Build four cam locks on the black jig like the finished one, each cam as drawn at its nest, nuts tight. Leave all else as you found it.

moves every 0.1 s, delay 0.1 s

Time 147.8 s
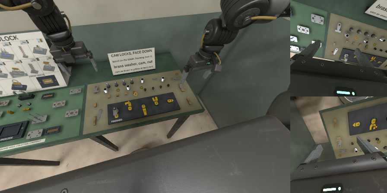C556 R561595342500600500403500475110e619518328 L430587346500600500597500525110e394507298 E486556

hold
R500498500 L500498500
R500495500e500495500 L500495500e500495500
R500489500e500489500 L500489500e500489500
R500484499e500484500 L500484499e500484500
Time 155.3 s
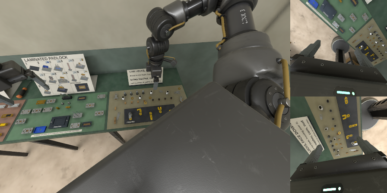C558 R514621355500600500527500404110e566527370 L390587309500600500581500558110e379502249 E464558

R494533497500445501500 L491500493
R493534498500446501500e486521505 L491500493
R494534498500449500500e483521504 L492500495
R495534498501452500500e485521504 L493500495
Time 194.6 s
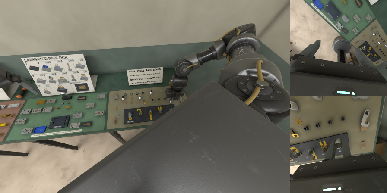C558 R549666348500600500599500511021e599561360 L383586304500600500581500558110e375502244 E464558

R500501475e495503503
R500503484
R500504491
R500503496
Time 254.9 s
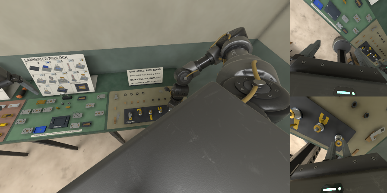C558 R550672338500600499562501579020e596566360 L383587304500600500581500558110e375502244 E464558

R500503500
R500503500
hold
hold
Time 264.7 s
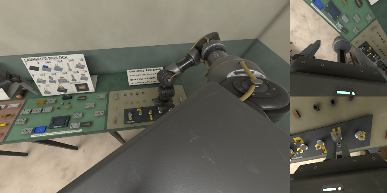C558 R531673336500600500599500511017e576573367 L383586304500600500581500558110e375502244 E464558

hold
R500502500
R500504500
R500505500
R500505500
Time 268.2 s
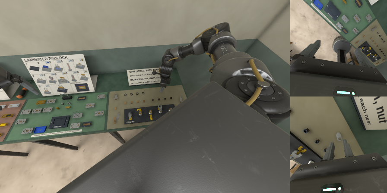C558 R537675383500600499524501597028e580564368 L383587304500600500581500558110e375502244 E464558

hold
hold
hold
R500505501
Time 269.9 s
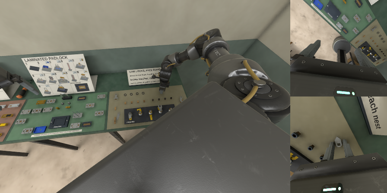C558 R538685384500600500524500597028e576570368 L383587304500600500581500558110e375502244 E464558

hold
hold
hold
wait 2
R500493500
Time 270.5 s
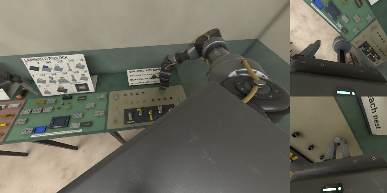C558 R538685384500600500524500597017e576570368 L383587304500600500581500558110e375502244 E464558

R500485500
R500475500
R500468498500503500500
R502469492500516500500
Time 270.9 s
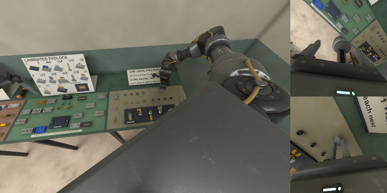C558 R538679384500600500524500597017e578566368 L383587304500600500581500558110e375502244 E464558

R504476485499530500500
R507487477499541500500
R508496471500547500500e516500494
R508500469500552500500
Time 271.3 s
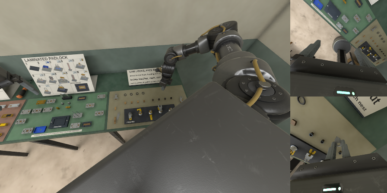C558 R540669376500600500565500576017e588562365 L383587304500600500581500558110e375502244 E464558

R508500470500554500500
R508500471500554500500
R507500472500555500500
R507500472499555500500e510503495
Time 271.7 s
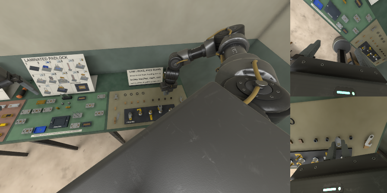C558 R543669365500600501599500517017e592563363 L383587304500600500581500558110e375502244 E464558

R508500472499554500500e509503495
R508500471500555500500e509503495
R508500470500554500500e508504495
R508500470500550500500e507505495
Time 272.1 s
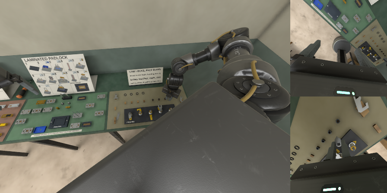C558 R546669353500600500581500441017e596565360 L383586304500600500581500558110e375502244 E464558

R508500472500544500500e506504496
R507500476500535500500
R505501481499525500500
R503503488499517500500
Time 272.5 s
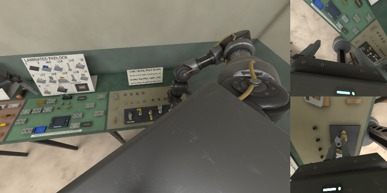C558 R549669341500600501529500404017e599567359 L383586304500600500581500558110e375502244 E464558

R501504493500510500500
R501503497500505500500
hold
hold
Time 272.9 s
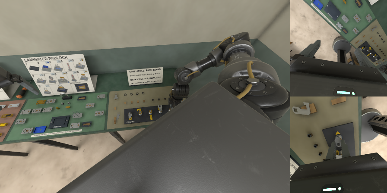C558 R550670338500600500511500401017e599568358 L383586304500600500581500558110e375502244 E464558

hold
R499502500
R499504500
R500504500
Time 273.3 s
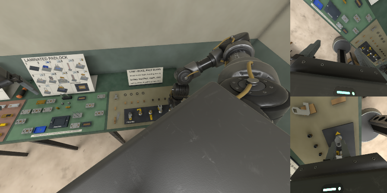C558 R550671338500600500511500401017e599569358 L383586304500600500581500558110e375502244 E464558

R500504500
R500503500
R500503500
hold
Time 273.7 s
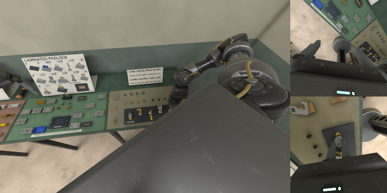C558 R550672338500600500511500401017e599569358 L383586304500600500581500558110e375502244 E464558

hold
hold
R500502499
R500504499
R500505500
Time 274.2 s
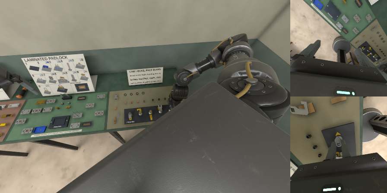C558 R550673338500600500511500401017e599570358 L383586304500600500581500558110e375502244 E464558

R500505500
R500505500
R500504500
hold
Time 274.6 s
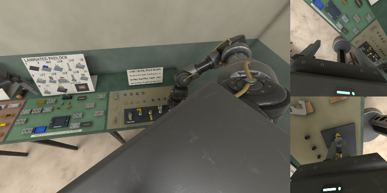C558 R550675338500600500511500401017e598571358 L383586304500600500581500558110e375502244 E464558

R500501500
hold
hold
R500501500500500500510
R500501500500500500508
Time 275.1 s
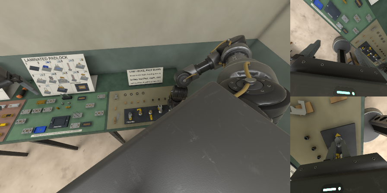C558 R550676338500600500511500401017e598571358 L383587304500600500581500558110e375502244 E464558

hold
hold
hold
hold
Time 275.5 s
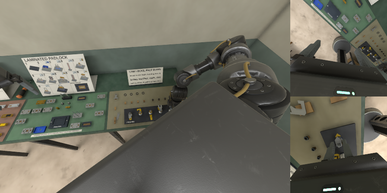C558 R550676338500600500511500401025e598571358 L383586304500600500581500558110e375502244 E464558

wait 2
R500493500500502500500
R501487502500506500504
R507484507500514500500
R513485514500524500500
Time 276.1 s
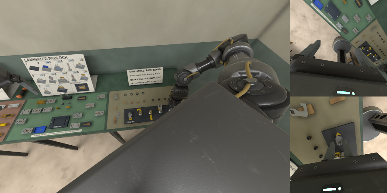C558 R550672338500600500505500400025e599570358 L383586304500600500581500558110e375502244 E464558

R519490521500535500500
R523496526500543500500
R526500529500549500500
R526500529500552500500
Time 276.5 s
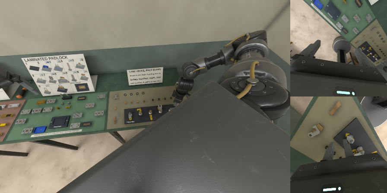C558 R559669348500600500453500412029e608564353 L383586304500600500581500558110e375502244 E464558

R526500530500553500500e514489490
R524500529500552500500
R523501527500546500500
R521503524500541499500
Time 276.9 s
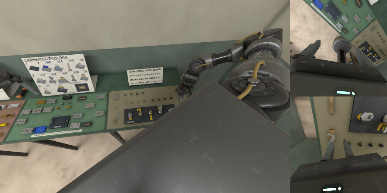C558 R570669360500600500405499470029e615560349 L383587304500600500581500558110e375502244 E464558

R516509519500533499500
R510516512501526500500
R505516505501517500500
R502511501500510500500
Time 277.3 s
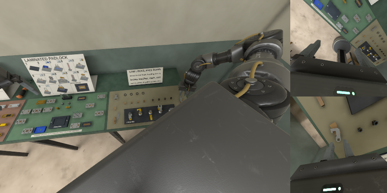C558 R576674367500600500401500515029e615560348 L383587304500600500581500558110e375502244 E464558

R500505500500504500500
R500502500
hold
hold
R500506499
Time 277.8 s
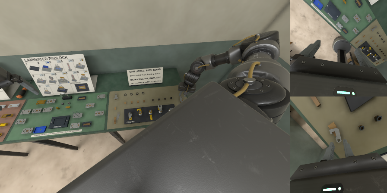C558 R576676368500600500402500521029e614562349 L383587304500600500581500558110e375502244 E464558

R500512499
R500514500
R500512501
R500509500
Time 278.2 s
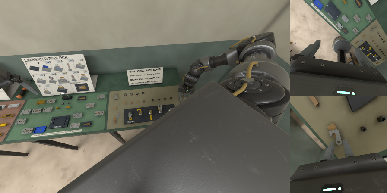C558 R576680367500600500402500520029e613564350 L383587304500600500581500558110e375502244 E464558

R499506500
hold
hold
R501499500500500500480
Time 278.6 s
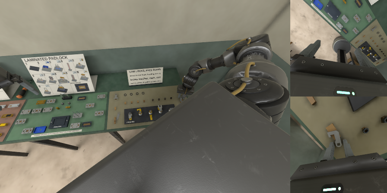C558 R576683367500600500402500520029e611566350 L383587304500600500581500558110e375502244 E464558

hold
R500500500
hold
hold
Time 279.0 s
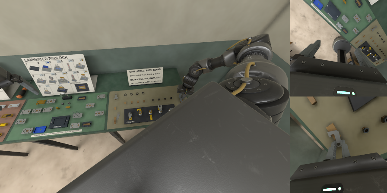C558 R576683368500600500402500520017e612566350 L383587304500600500581500558110e375502244 E464558

hold
R500492500
R500483500500499500500
R499474499500497500500
R496470498500493500500
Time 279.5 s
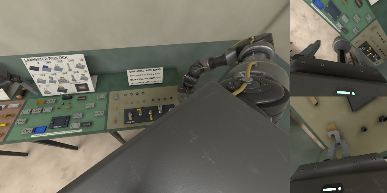C558 R576680367500600500402500520017e613564349 L383587304500600500581500558110e375502244 E464558

R488475494500485500500
R478483490500476500500e494495506
R466492486500465500500
R458497483500456500500
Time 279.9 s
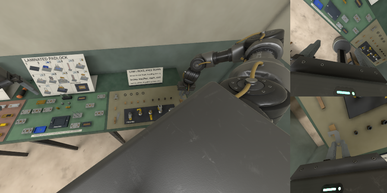C558 R571670365500600500400500498017e614560349 L383587304500600500581500558110e375502245 E464558

R455500480500450499500
R454501480500446499500
R456500481500444500500e463509522
R457500481499443500500
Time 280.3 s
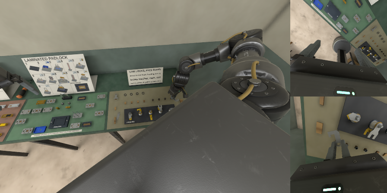C558 R553669357500600500426501433017e603564357 L383587304500600500581500558110e375502244 E464558

R458500481499442500500
R459500482500443500500
R459500482500443500500e455509515
R459500482500443500500e450506514
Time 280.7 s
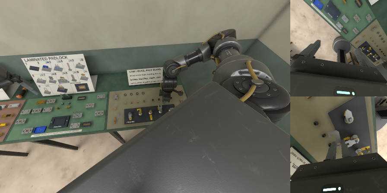C558 R534669349500600500502500400017e585568365 L383587304500600500581500558110e375502244 E464558

R457499481500443500500e448505512
R456499480500444500500e444505508
R456500480500446500500e443505504
R457500481500449500500e445504501
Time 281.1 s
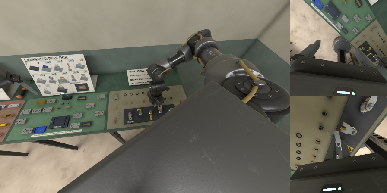C558 R514669340500600500582500443017e556572370 L383587304500600500581500558110e375502244 E464558

R461500483500457500500
R467500486500467500500
R475499489500477501500
R483500492500485501500
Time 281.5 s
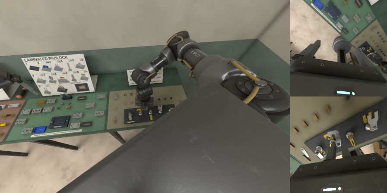C558 R498669334500600500600500498017e539573369 L383587304500600500581500558110e375502244 E464558

R489503495500490501500
R493505497500493500500
R497503498500496500500
R499501499
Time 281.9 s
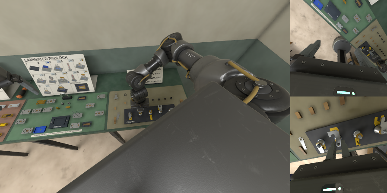C558 R494670332500600500599500511017e535574368 L383587304500600500581500558110e375502244 E464558

hold
hold
R501502500
R500504500
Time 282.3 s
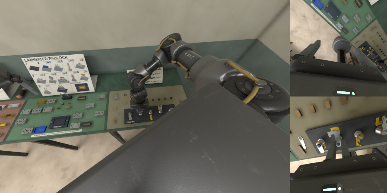C558 R494670332500600500599500512017e535574368 L383587304500600500581500558110e375502244 E464558

R500504500
R500503500
R500503500
R500503500
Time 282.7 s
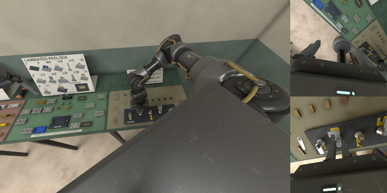C558 R494672332500600500599500512017e535575367 L383587304500600500581500558110e375502244 E464558

hold
hold
hold
R500502500
R500504500
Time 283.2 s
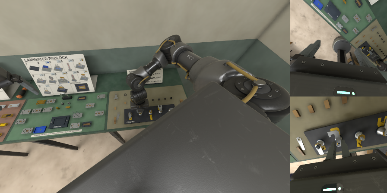C558 R494673332500600500599500512017e535576367 L383587304500600500581500558110e375502244 E464558

R501506499
R501505500
R500505500
R500503500
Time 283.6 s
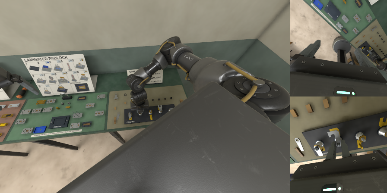C558 R494675332500600500599500512017e535577367 L383587304500600500581500558110e375502244 E464558

R500502500
hold
hold
R500501500500500500510
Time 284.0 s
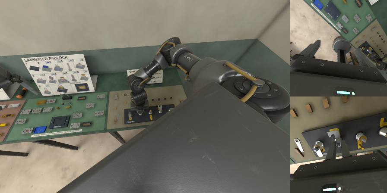C558 R494676332500600500599500512017e535578367 L383587304500600500581500558110e375502245 E464558

R500501500500500500508
hold
hold
hold
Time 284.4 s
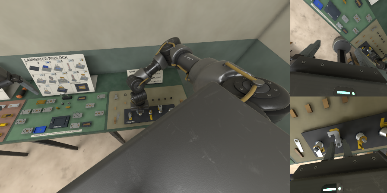C558 R494676332500600500599500512025e535578367 L383587304500600500581500558110e375502244 E464558

hold
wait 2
R499492500
R497485500500501500503
R488483500500502500500
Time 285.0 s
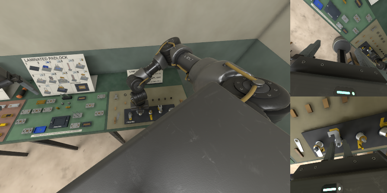C558 R494675332500600500599500512025e535577367 L383587304500600500581500558110e375502244 E464558

R477486501500503500500
R464492501500505499500e467491494
R454497502500507499500
R446499502500508500500
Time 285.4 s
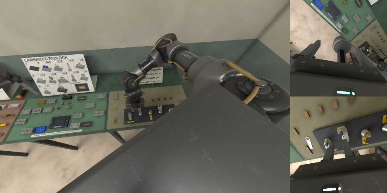C558 R484669332500600500600500507028e527573366 L383586304500600500581500558110e375502244 E464558

R445500502500508500500
R452500502500507500500
R460502501500506501500
R472510501500505501500
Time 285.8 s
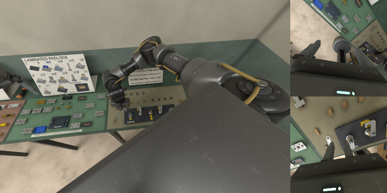C558 R463669333501600500600499496028e510573359 L383587304500600500581500558110e375502244 E464558

R481518501501504500500
R490518501
R497513500500501501500
R501507500500501501500
